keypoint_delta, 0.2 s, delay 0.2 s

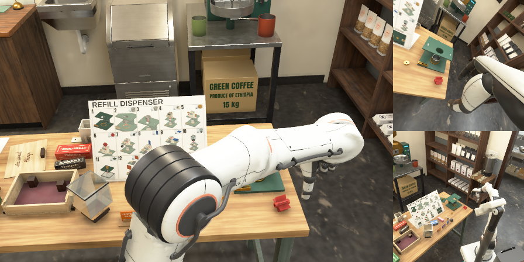R 282 713 697, -1 100 0, 26 0 97, 49, tips 21 18 177, 21 115 178, 9 62 105, -14 57 94, -31 55 85. Base. Camera 940, -2 61 80, 100 3 0

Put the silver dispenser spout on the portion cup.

R501500500499500495501500504t500500500i500500500m500500500r500500500l500500500 B538396586
